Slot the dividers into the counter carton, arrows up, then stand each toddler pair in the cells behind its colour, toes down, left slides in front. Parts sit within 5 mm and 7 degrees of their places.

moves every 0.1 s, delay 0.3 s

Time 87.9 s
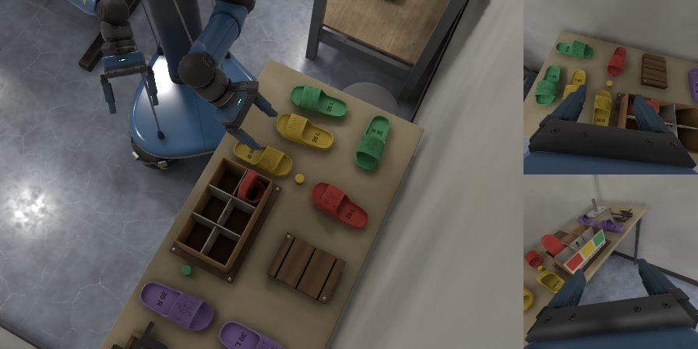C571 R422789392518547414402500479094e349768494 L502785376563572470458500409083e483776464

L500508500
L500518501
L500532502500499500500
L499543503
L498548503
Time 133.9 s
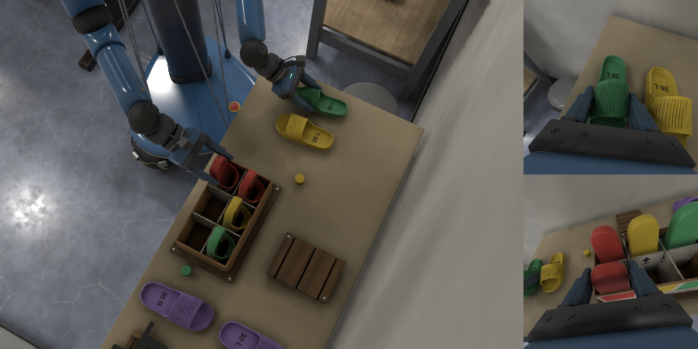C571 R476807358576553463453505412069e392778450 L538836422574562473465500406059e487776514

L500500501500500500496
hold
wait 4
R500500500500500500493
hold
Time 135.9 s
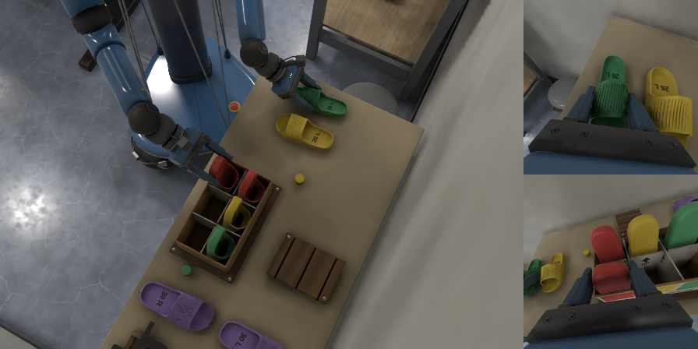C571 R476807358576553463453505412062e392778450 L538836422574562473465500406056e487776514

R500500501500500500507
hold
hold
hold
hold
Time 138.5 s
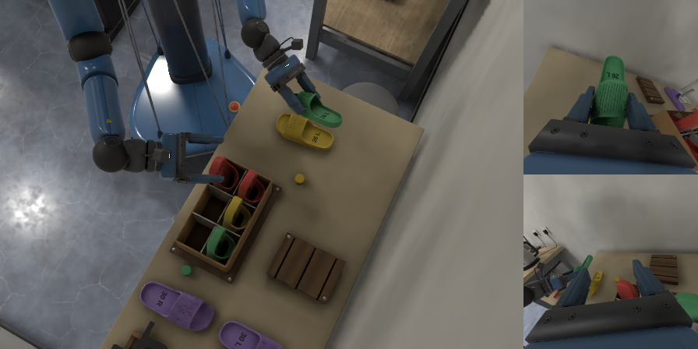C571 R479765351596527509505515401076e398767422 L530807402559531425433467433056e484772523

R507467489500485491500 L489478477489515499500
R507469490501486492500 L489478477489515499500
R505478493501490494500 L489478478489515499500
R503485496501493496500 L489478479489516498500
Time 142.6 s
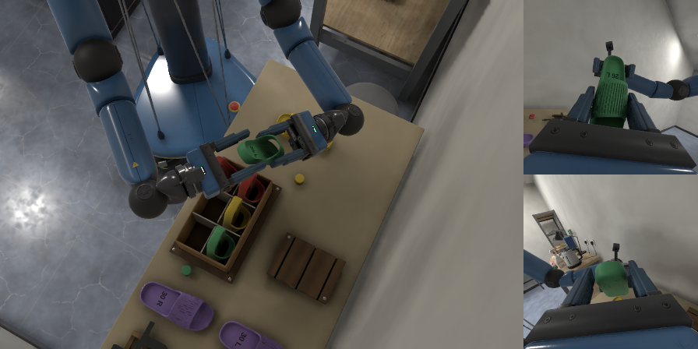C571 R497742349588505547546512412062e414737395 L501755352418466454455490588056e511768449

R500499501
hold
L500500500500501500521
hold
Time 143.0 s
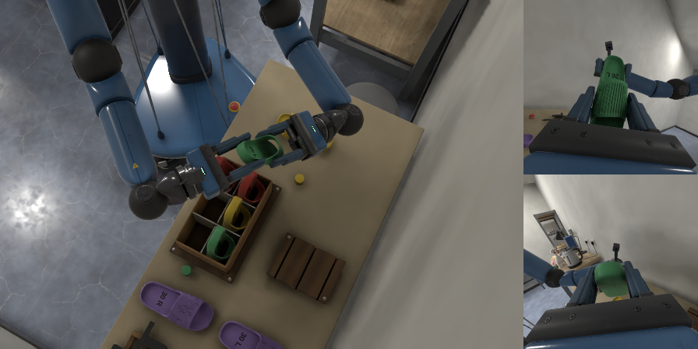C571 R497742348588505548547512413048e414736394 L501755352418466454454490588056e511768449

L500500500500500500500
hold
hold
hold
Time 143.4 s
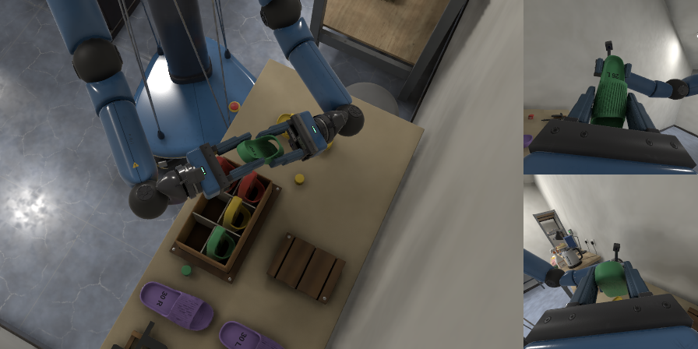C571 R497742349588505548547512412047e414737394 L501755352418466455455490589055e511768449

R499500500 L500500501
R495500497500501501500 L506502504
R489500493500503502500 L512505507500499500508
R482501489500506503500 L517509511501496500500
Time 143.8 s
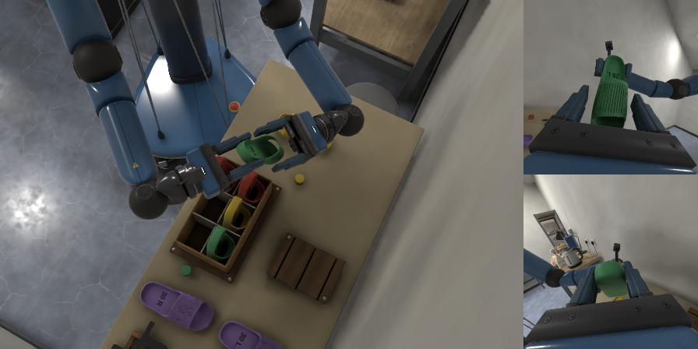C571 R497742349588505548547512413048e414737394 L501755352418466454455490589076e511768449

R476503486499509505500 L518512513502493500500
R474505484499512507500 L512512511502488501500
R474506484499514508500 L505511508503484501500
R474510484499514508500 L502510508504483502500
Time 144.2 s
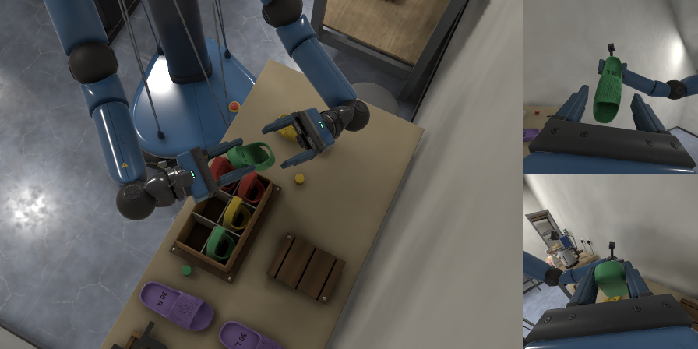C571 R491743345590509542540514410048e411739395 L507759356420466451451489587076e512769451

R475514484499514508500 L502510508505482503500
R478518485499514508500 L502511507506482503500
R480522485498514508500 L502512507506483504500
R482524486498514508500 L502512508506483505500
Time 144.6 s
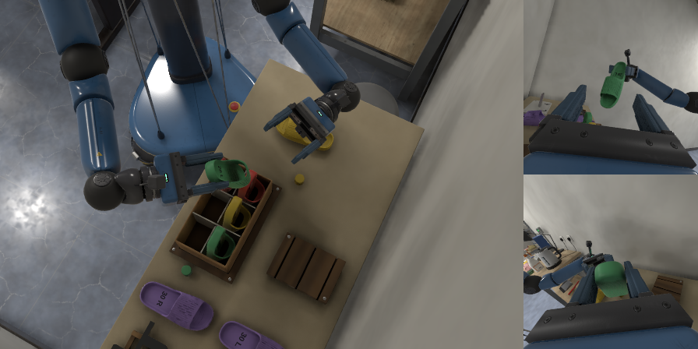C571 R480747337595521522519516403048e403748399 L510763360435468432433483572084e505775464

R483525488499515508500 L502512509506483505500
R483527489499515509500 L502513510507483505500
R483527489499514509500 L502514511507483505500
R483527489499514508500 L502514511507484505500
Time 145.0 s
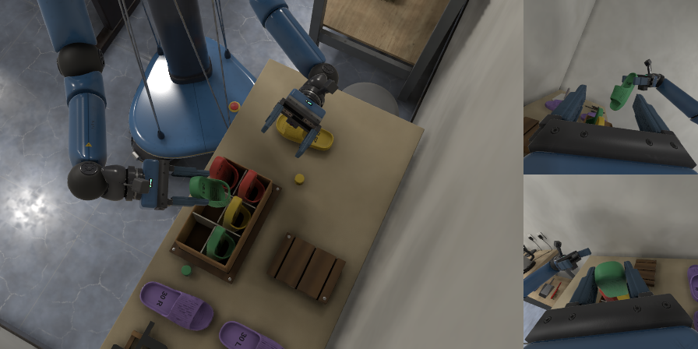C571 R471757331594533501496515401048e398755405 L511769363457472414418472550084e495779479

R484528489499515508500 L503515512508484505500
R484526489499514508500 L503516513508484505500
R485524490498512507500 L502517513508484505500
R489518493499510506500 L502517514509484504500
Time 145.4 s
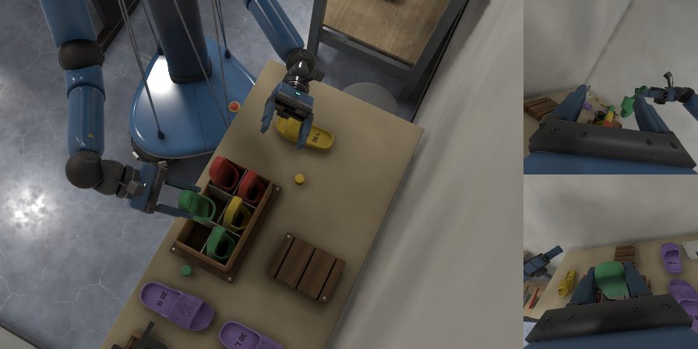C571 R463769326587545480472511405048e396762412 L512775367482480404411462525084e486779493

R493511496499507504500 L502518515509484503500
R497505498 L502519516510484503500
R499502500 L502519516511484503500
L502519517511484502500
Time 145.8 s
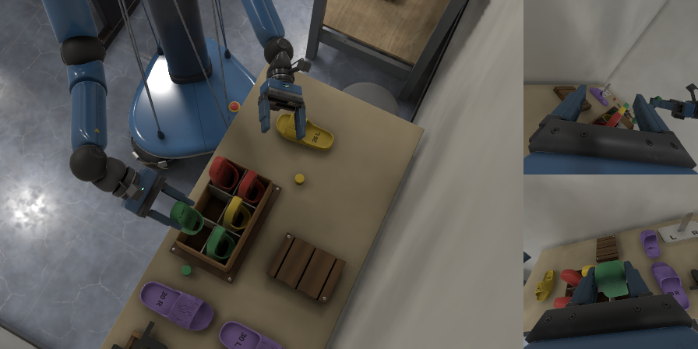C571 R458778322578553465456506410048e395766418 L513782374507492401411455497084e483778506

L502520517511485501500
L502520518512486501500
L501520518513486501500
L501520518513486501500
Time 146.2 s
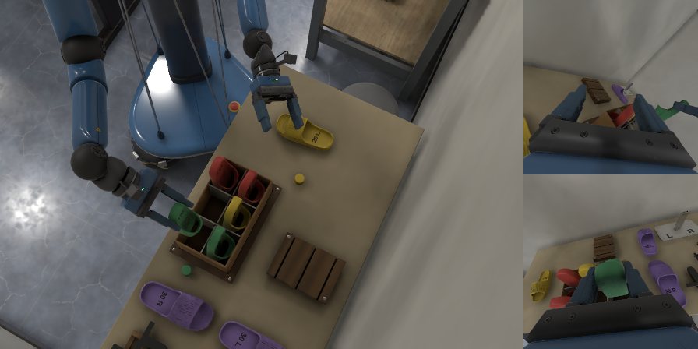C571 R457779322577553464455505411048e395766419 L513791381531509405417454469084e485776515

L501519518514487501500
L501518517514487500500
L500518517514487500500
L500518517515488501500
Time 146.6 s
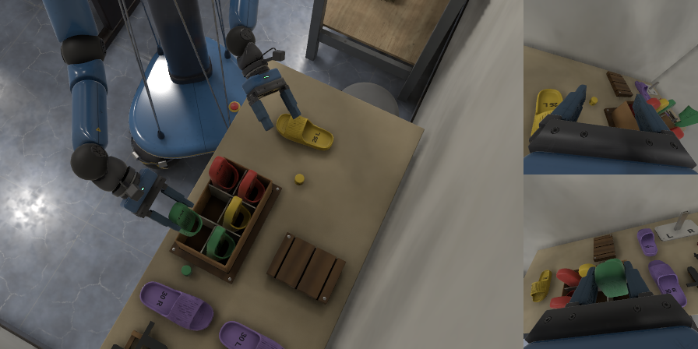C571 R457779322577553464455505411048e395766419 L514800389549527417426462444084e491775517

L501516517516488502500
L500515516515488502500
L500515515515489501500
L500513514515489501500
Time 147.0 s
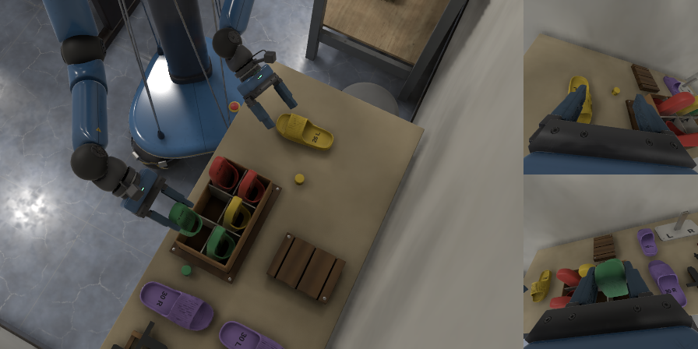C571 R457779322577553464455505411048e395766419 L514808396562544435439476425084e495776513

L499511513514490502500
L499508510510493502500
L499505507506495501500
L500502504503497501500
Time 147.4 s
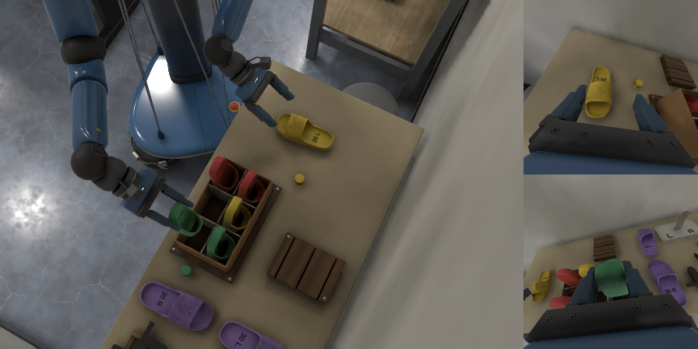C571 R457779322577553464455505411048e395766419 L514814403571557458453493412084e494778505

L500500501
L500500500500500500500
hold
hold
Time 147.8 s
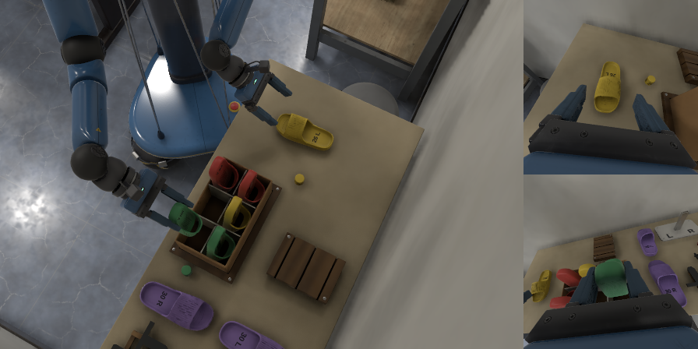C571 R457779322577553464455505411048e395766419 L513816405572562467459500409084e493779501

L500499500
hold
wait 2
R501501500 L502502499
R501504499500501500500 L503505499
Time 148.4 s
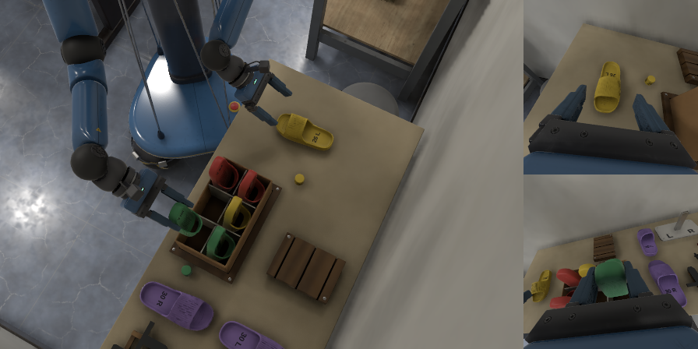C571 R457779322577553464455505411048e395766419 L513816405572561467459500409084e493779501

R501511499 L506508498
R500519499500501499500 L508511497
R500525500 L509512496
R500529500 L509513496
R500530500 L509514496
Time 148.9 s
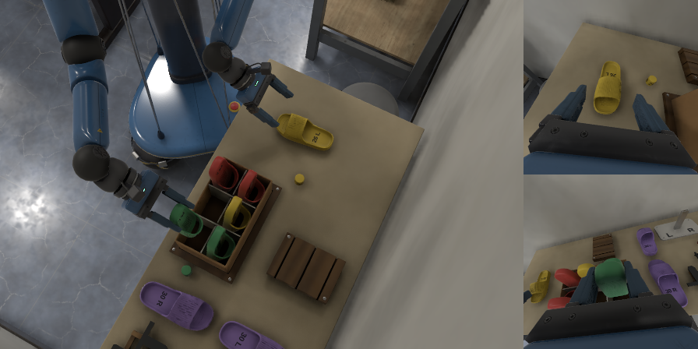C571 R458782321576553463454505411048e395766419 L515818405572561467459500409084e493779501

R499530501 L509514496
R499529501 L509513496
R499527501 L510513496
R500520500 L510513496
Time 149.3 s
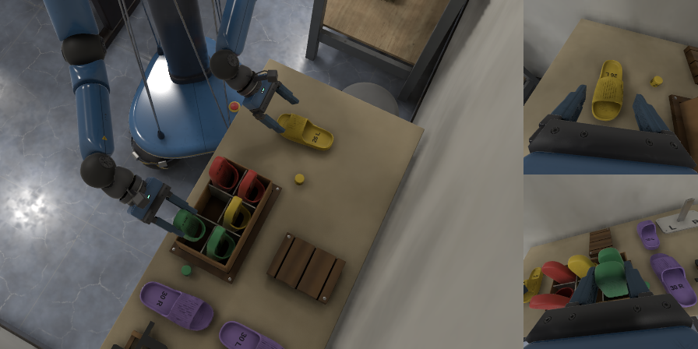C571 R458794321577552463454506412048e394767421 L519824403572561467459500409084e492779500

R500512500500500500514 L509513496
R500506500 L508513496
L508512496500501500487
L506508497
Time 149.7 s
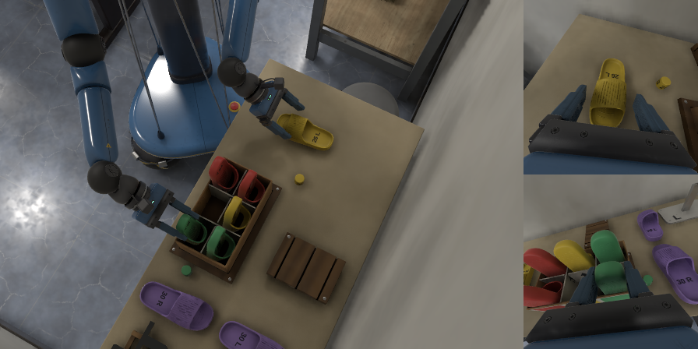C571 R458805322577552463454506412048e394767421 L523830401572561467459500409084e491779498

L504505499500500500500
hold
hold
L500500500500500500483
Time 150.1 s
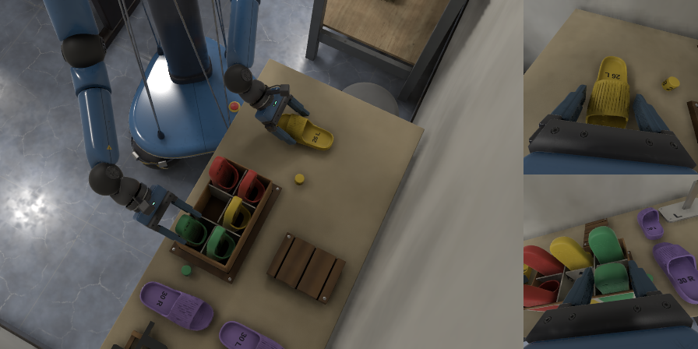C571 R458807321577552463454506412062e394767421 L527835399572561467458500409084e490779496

hold
R500500500500500500507
hold
R500499500
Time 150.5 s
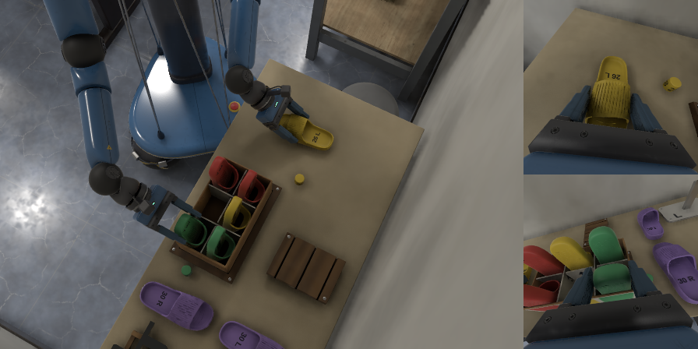C571 R458807321577552463454506412062e394767421 L527836399572561467458500409068e490779496

hold
hold
hold
hold
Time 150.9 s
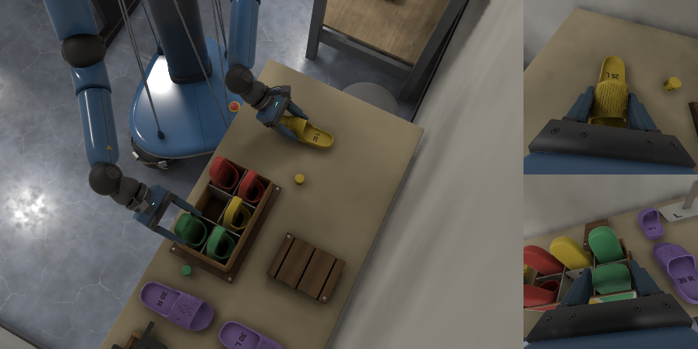C571 R457807321577552463454506412069e394767421 L527836399572561467458500409058e490779496

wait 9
R496495502 L500492500
R491488504 L500483500
R487477506 L499473498498501500500
R485467508500500500507 L497467495495503499500
R490459507501498499500 L495470491491505498500
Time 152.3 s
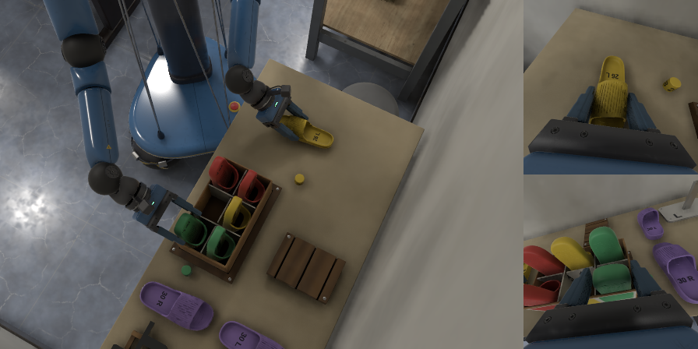C571 R457806322577552463454506412069e394768421 L527835399572561467458500409056e490779496

R497455504503495497500 L493476488488507498500
R504453502504492495500 L492480484486509498500
R507453502505490493500 L492483483485510498500
R508451503506489492500 L490483482484510499500
